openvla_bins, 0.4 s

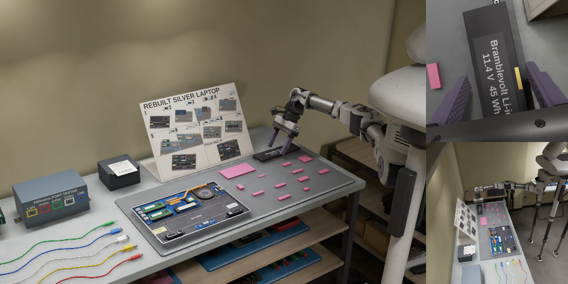R 255 23 2046, -39 90 16, -54 -37 76, 70. Base. Camera 962, 0 -90 -44

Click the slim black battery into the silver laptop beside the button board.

128 131 130 128 128 128 70 128 128 128
